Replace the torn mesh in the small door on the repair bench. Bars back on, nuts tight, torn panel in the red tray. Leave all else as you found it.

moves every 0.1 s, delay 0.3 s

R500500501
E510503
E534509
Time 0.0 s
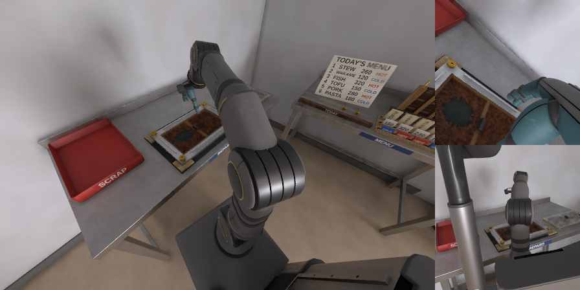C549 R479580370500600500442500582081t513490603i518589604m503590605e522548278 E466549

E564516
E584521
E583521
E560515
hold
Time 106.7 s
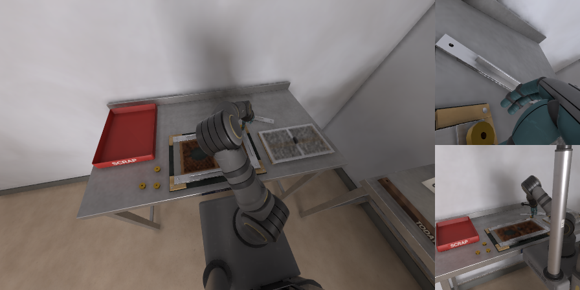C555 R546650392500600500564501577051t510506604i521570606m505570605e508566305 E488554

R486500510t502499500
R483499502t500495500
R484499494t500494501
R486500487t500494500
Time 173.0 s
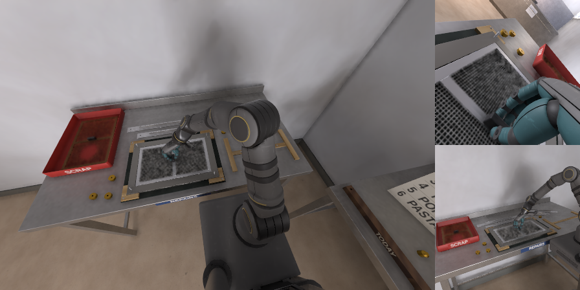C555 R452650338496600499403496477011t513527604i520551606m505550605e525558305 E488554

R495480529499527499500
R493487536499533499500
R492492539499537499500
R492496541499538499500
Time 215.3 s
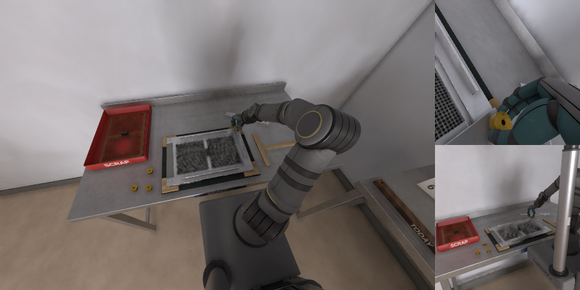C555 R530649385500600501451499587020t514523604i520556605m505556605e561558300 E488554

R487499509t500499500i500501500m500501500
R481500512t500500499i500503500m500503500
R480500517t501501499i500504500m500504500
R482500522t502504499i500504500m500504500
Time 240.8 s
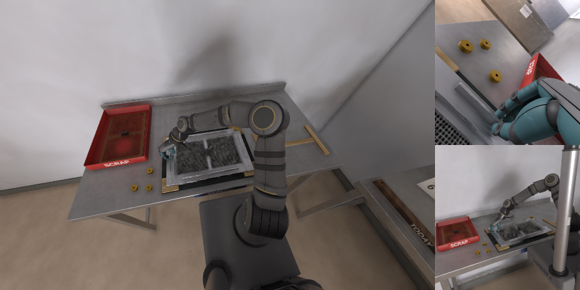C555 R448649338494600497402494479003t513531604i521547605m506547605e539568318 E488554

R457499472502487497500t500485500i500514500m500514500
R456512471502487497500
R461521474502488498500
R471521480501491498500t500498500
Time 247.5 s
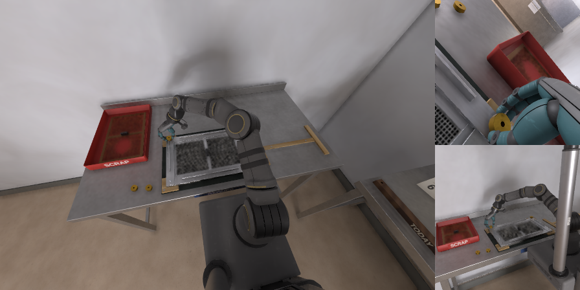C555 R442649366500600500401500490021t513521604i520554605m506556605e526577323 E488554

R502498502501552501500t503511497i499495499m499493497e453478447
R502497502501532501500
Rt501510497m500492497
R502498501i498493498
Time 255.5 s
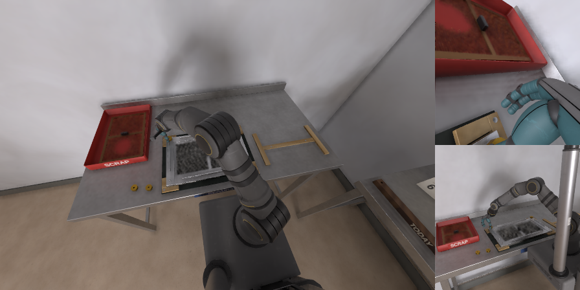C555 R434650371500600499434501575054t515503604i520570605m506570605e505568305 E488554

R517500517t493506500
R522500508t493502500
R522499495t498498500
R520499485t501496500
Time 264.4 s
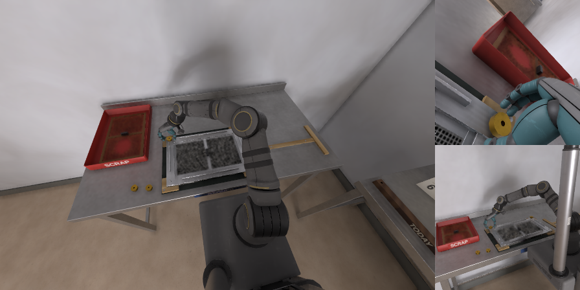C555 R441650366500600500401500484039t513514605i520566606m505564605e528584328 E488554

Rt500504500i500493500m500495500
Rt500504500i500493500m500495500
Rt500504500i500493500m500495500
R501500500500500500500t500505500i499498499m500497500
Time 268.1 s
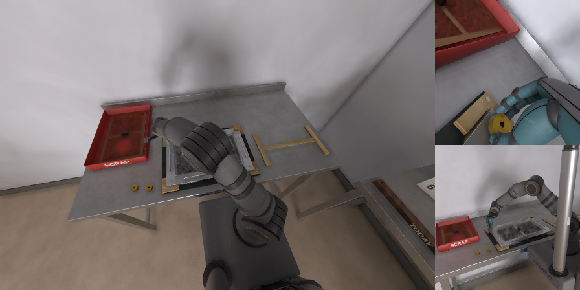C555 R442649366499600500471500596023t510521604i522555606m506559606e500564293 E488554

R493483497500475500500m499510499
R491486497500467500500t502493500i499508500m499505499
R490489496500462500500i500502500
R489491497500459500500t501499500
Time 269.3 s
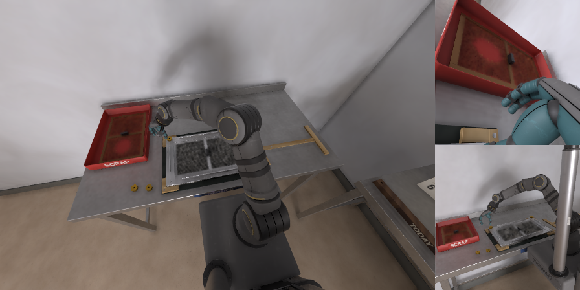C555 R433640363501600500405501531051t513507604i520571605m505571605e520569316 E488554

R500500500
hold
hold
hold
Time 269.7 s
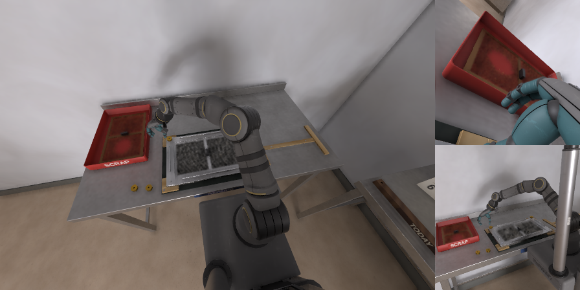C555 R432640363500600500401500516051t513507604i520571605m505571605e521572318 E488554

B499500500
R501499500 B493503500
B483509500
B470516500
B459522500
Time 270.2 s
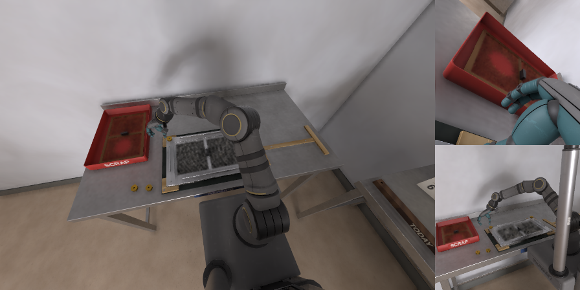C555 R432640363500600500401500516051t513507604i520571605m505571605e520572318 E488554

B450527500
B444530500
B440531500
B440531500
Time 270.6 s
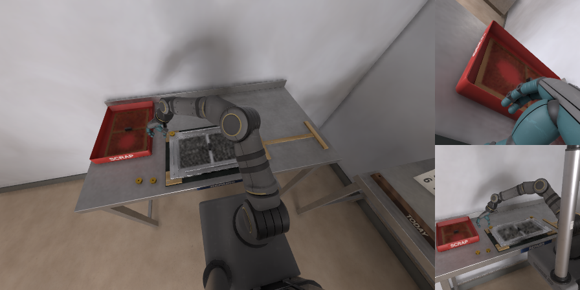C555 R432640363500600500401500516051t513507604i520571605m505571605e520572315 E488554

B442531500
B447528501
B454524501
B464519500
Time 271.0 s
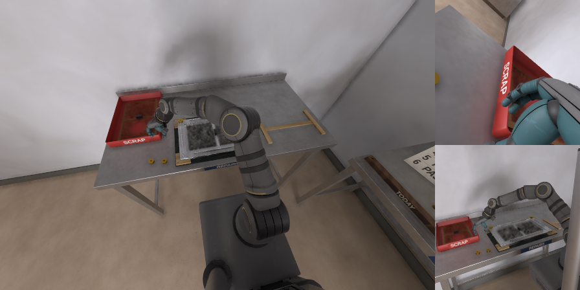C555 R432640363500600500401500516051t513507604i520571605m505571605e520572316 E488554

B476513500
B488506500
hold
hold
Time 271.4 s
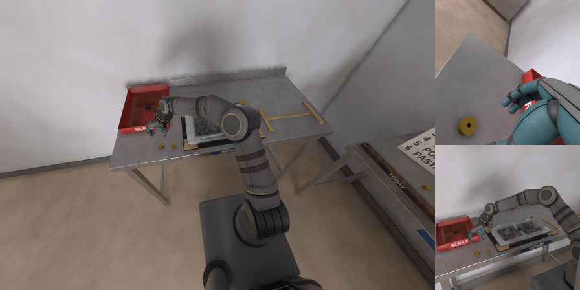C555 R432640363500600500401500516051t513507604i520571605m505571605e520572318 E488554

hold
hold
hold
hold
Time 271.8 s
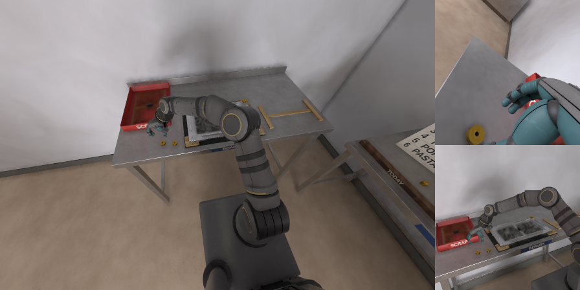C555 R432640363500600500401500516051t513507604i520571605m505571605e521572318 E488554

R501503500t500505500i500495500m500496500
R501509500t500506500m500495500
R501518500i500494500
R501526500t500505500i500495500m500495500
R500530501t500504500i500495500m500496500
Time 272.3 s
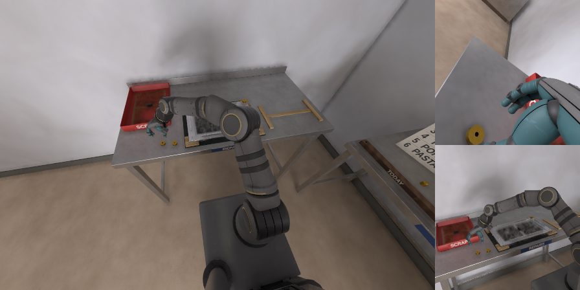C555 R432641363500600500401500516048t513509604i520569605m505570605e521572319 E488554

R500530501t500504500i500495500m500495500
R501526501t500504500i500495500m500496500
R501521500t500504500i500496500m500496500
R501515500t500504500i500496500m500496500
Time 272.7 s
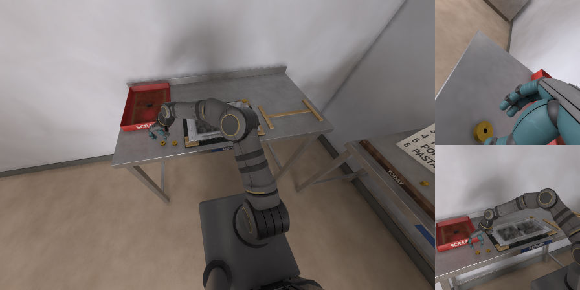C555 R432649363500600500401500516036t513515604i520563605m505564605e520576321 E488554

R501510500t500504500i500496500m500496500
Rt500504500i500496500m500496500
R501502500t500504500i500496500m500496500
Rt500504500i500499500m500496500
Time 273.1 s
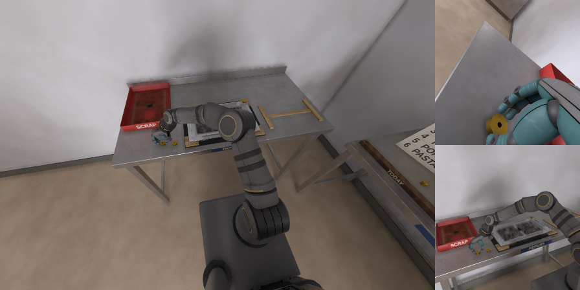C555 R432656363500600500401500516027t513519604i520558605m505559605e519578322 E488554

Rt500502500m500499500
Rt500507498i499498499m500498499
Rt501511497i499495499m500496498
R501497500t501512497m500495498
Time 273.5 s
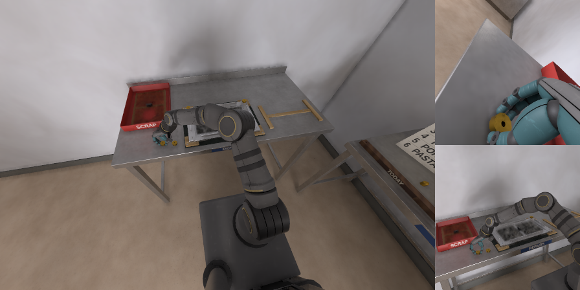C555 R432657363500600500401500516022t513521605i520555605m505556605e519579323 E488554

R501494500t501512497i499493498m500494498
R501488500
R502483501
R506476501500497500500i499494499
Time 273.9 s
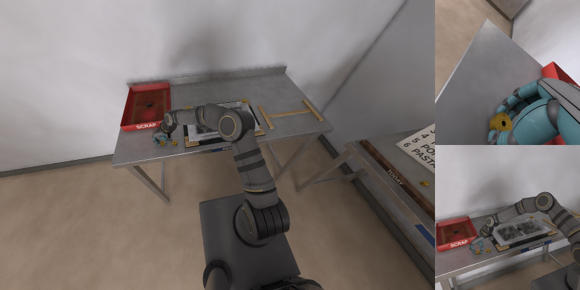C555 R432656363500600500401500516020t513523604i520554605m505556605e519578322 E488554

R512471502500494500500
R523470504500487500500
R535474506500481500500
R548480509500475500500
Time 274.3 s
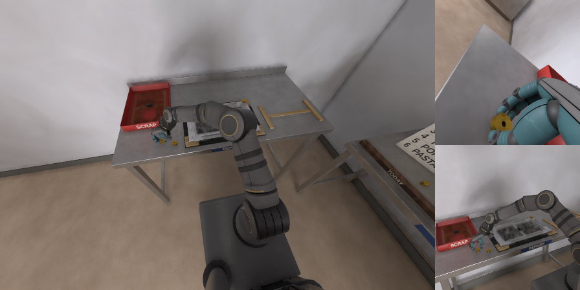C555 R433650363500600500401500514020t513522604i520554605m505556605e521576321 E488554

R557487510500470500500
R562495511500467500500
R563501510499466500500
R558507510499469500500
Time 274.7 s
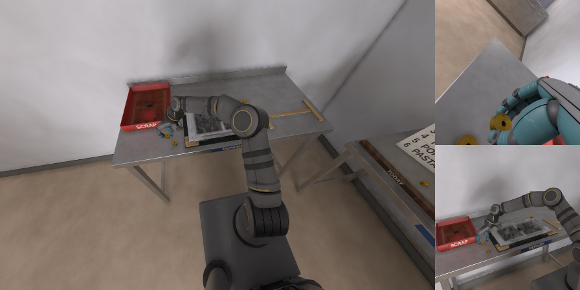C555 R446643366500600501401500489020t513522604i520554606m505556605e531576324 E488554

R549510508499473500500
R536511506500480500500
R524510504500487500500
R513507502500493500500
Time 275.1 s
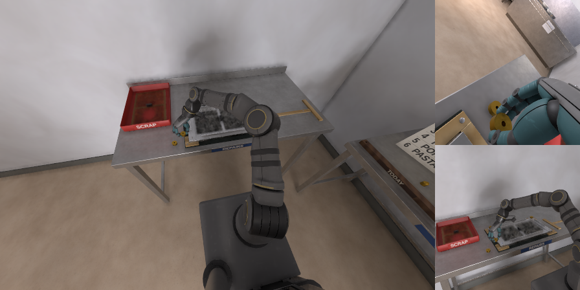C555 R465644369500600500410500456020t513522604i520554606m505556605e540581327 E488554

hold
hold
R501500500
hold
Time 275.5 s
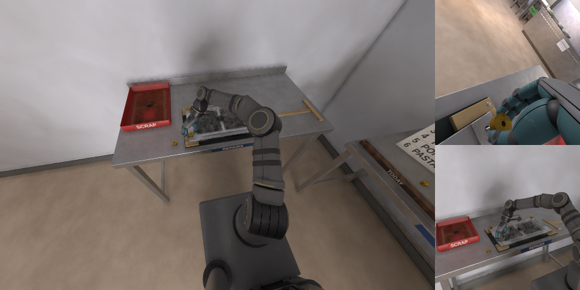C555 R471647370499600500416499445020t513522604i520554606m505556605e541584329 E488554

hold
R501501500
R501502500
R501504499
R501506499
R501506499
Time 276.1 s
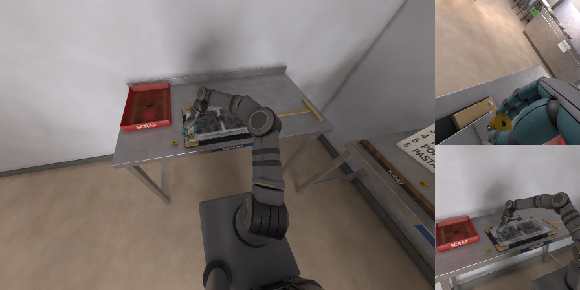C555 R471647370499600500416500445020t513522604i520554606m505556605e541584329 E488554

R500505500500504500500
R500503501500523500500
R500501501500545500500
R500500500500563500500
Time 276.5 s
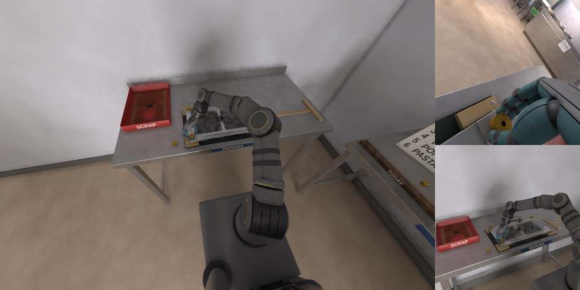C555 R471649370500600500416500446020t513523604i520554606m505556605e542585329 E488554

R501500500500571500500
R501501500500573500500
R501501501500570500500
R502500502500551501500
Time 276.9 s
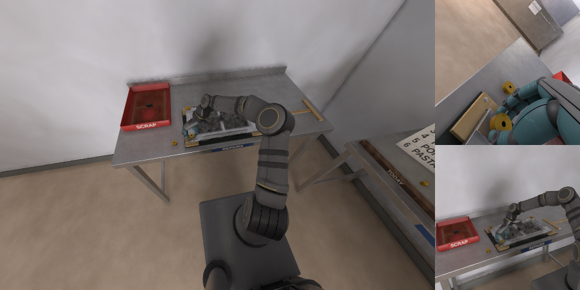C555 R471649370500600500400500500020t513523604i520554605m506556605e547572321 E488554

R502499502500529501500
hold
hold
hold
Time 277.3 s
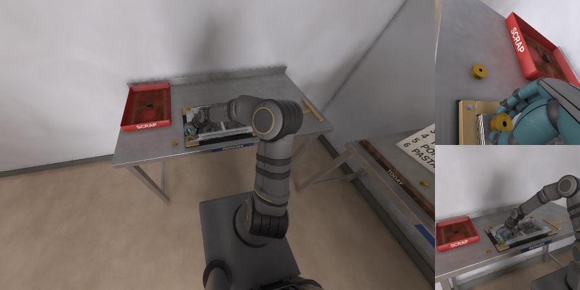C555 R471649370500600500419500559020t512523604i520554606m506557605e537559308 E488554

hold
R498500501t500505499i500497499m500496499
R494500502t500499500i500499500m500499500
R487499503i500501500m500501500
R480499504t500499500i500503500m500503500
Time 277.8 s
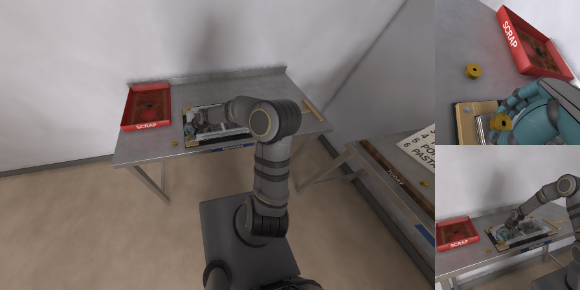C555 R471649370499600500421500562020t513523604i520554606m506556605e536558307 E488554

R476500508t501501499i500504500m500504500
R476500513t501504499i500504500m500504500
R481500519t501502499i500510500m500508500
R489500523t497499499i500513500m500511500
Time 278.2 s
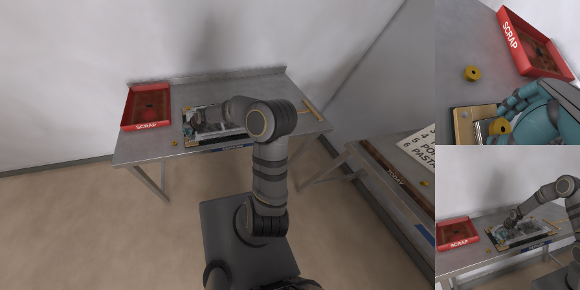C555 R467649371500600499421500561031t512513605i520555606m506558605e532559308 E488554

R500500521t495496499m500508500
R510500517t493496500
R517500509t492495500i500502500
R520501501t492493500
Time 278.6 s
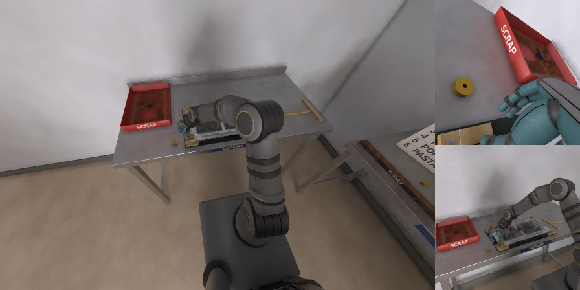C555 R461649376500600499421500562042t518512604i520566606m506567605e529563312 E488554

R519502493t493490500
R514502486t496489500
R506501482t500490500
R498499482t502494500
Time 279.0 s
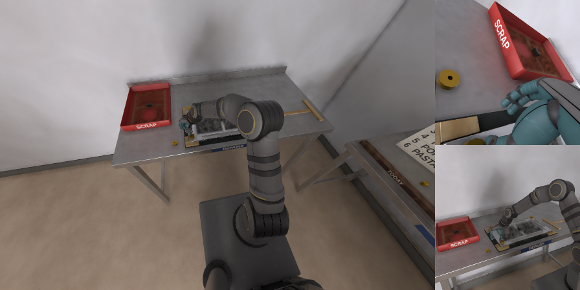C555 R466649378500600500421500562043t510514604i520570606m506569605e532563312 E488554

R490499486t503497500
R485499492t504501501
R483500500500500500500t504504501
R483500507t505507501
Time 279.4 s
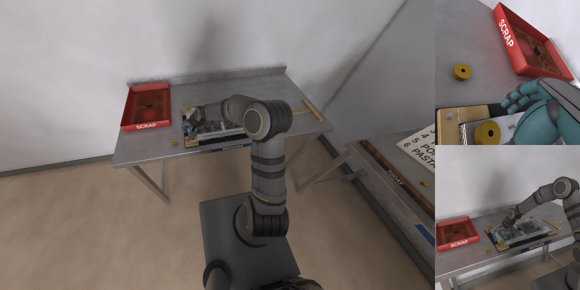C555 R467650373500600500421500561054t508503604i520570606m506569605e533560309 E488554

R488500514t503509501
R493500518t501512500
R502500520t498513500
R510500518t494512499
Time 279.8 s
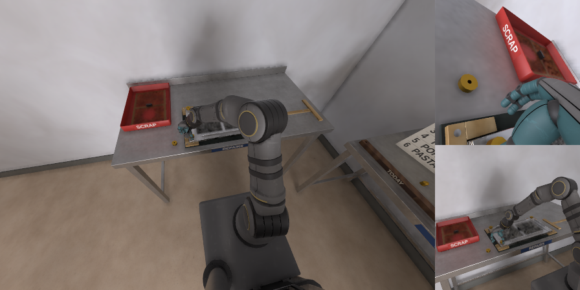C555 R462650373500600499421500561058t515499604i520570606m506569605e529561310 E488554

R517501512t491509499
R520501504t490503500
R519501495t491498500
R516501488t493494501
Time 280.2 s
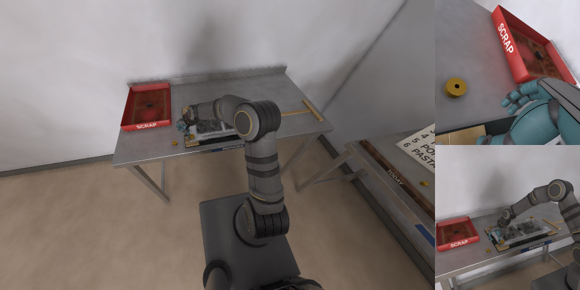C555 R462649378500600500421500562043t519514604i520570606m506569605e530563313 E488554

R509501483t496490501
R502501482t500488501
R493500484t503488501
R486500488t507490501
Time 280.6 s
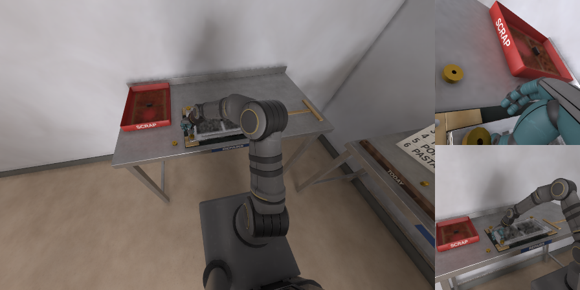C555 R467650376500600500421500561038t508519603i520570606m506569605e533561311 E488554

R481500496t510494501
R481500504t512500501
R485500512t511505501
R491500518t506509500
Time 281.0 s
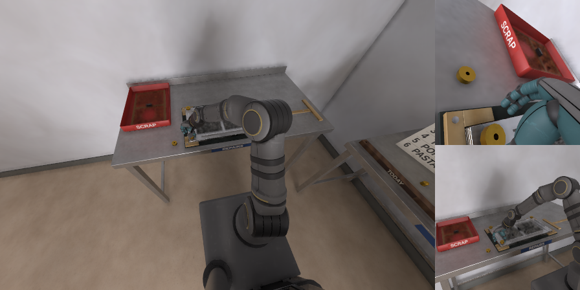C555 R466650372500600500421500561055t504502604i520570606m506569605e531560309 E488554

R500500520t502511500
R508500518t497512500
R516500513t495510500
R520500506
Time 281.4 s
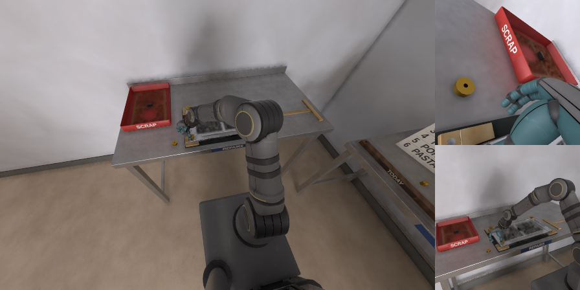C555 R461650375500600499421500561056t520501604i520570606m506569605e528563312 E488554

R521501497t491499501
R518501489t489494501
R512502483t488488501
R505502480t492482501
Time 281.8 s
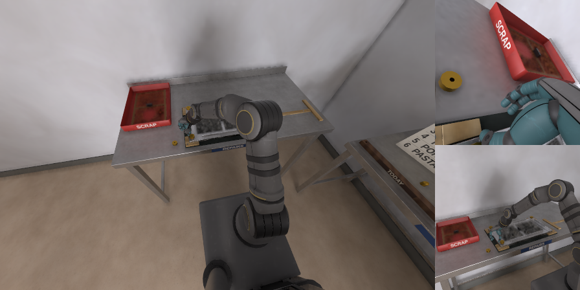C555 R465650378500600500421500562038t521520603i520570606m506569605e531563312 E488554

R495502482t497478502
R487501486t504480501
R482500495t509488501
R481500503t511495501
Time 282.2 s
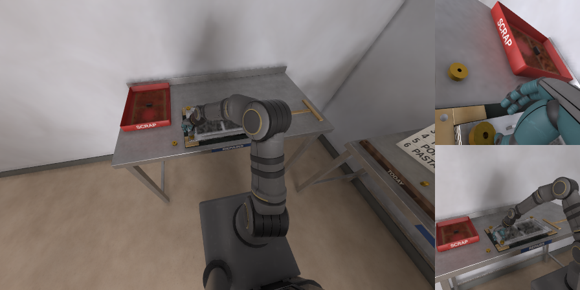C555 R468650374500600500421500561041t503516603i520570606m506569605e533560309 E488554

R485500511t510502501
R490500516t508507501
R499500519t503511501
R506500519t498513500
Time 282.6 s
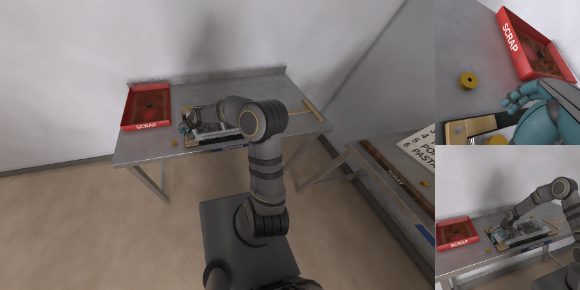C555 R463650373500600500421500561062t511495604i520570606m506569605e529561310 E488554

R515500514t495513500
R520501509t490511500
R522501501t486506500
R521502491t485498501
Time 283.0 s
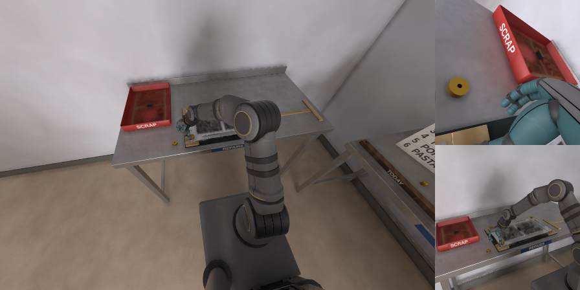C555 R462650377500600499421500562054t526503604i520570606m506569605e529563313 E488554

R520502479t486491501
R518502471t489484502
R514502473t496480502
Rt502482501
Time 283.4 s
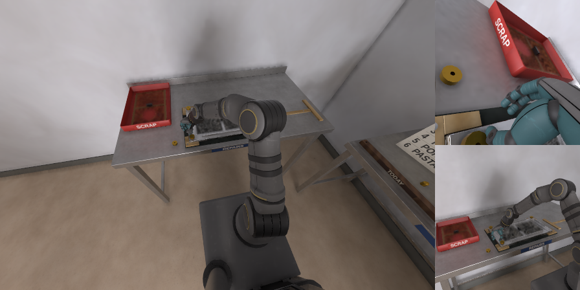C555 R467650377499600500421499562032t514525602i520570606m506569605e533561311 E488554

Rt505494500
Rt506501501
hold
Rt503503500
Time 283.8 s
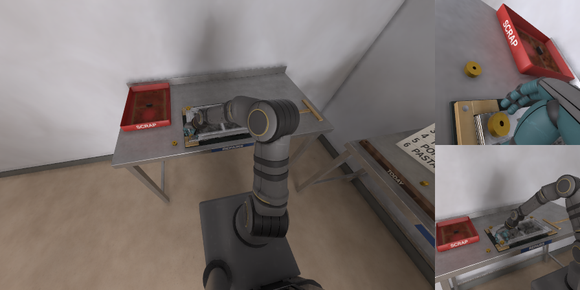C555 R471650370500600500421500561051t506506604i520570606m506569605e536558308 E488554

Rt502502500
hold
R500500501
hold
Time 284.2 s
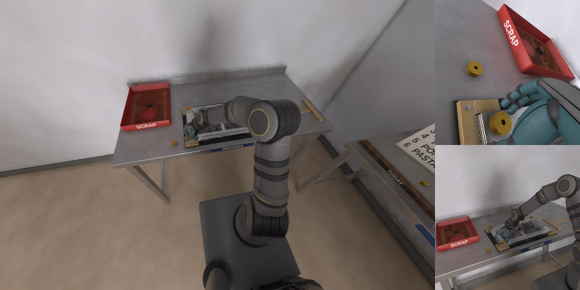C555 R471650370500600500421500561048t513509604i520570606m506569605e536558308 E488554

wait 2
R493499504
R486499507
R480499507
R479500505
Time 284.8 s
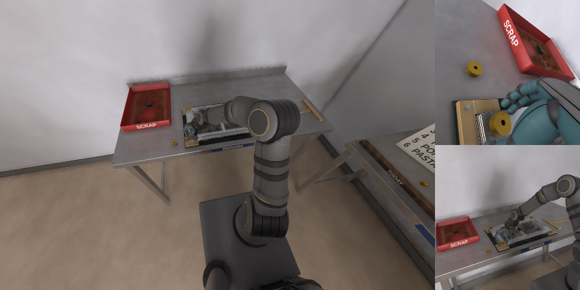C555 R471650370500600500421500561048t513509604i520570606m506569605e535559308 E488554

R479499505
R479499508
R483499515t500508500
R490500521t498510500
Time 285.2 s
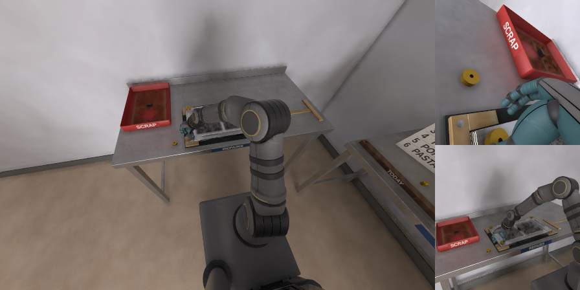C555 R464650372500600499421500561055t513502604i520570606m506569605e530561310 E488554

R501500524t497509500
R512500522t495507500
R520499513t499500500
R525499504t500498500
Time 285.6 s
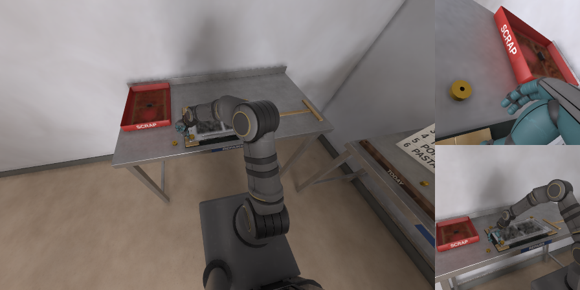C555 R460650377500600500421500561047t514510604i520570606m506569605e527564313 E488554

R524499493t501497500
R521500484
R515500475
R511501469t500498500
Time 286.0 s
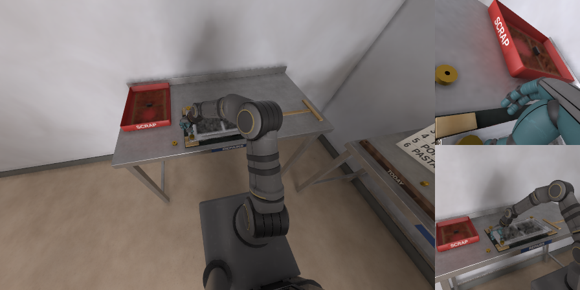C555 R466650380500600500421500561046t512511604i520570606m506569605e532564313 E488554

R506500475
Rt500499500
hold
hold
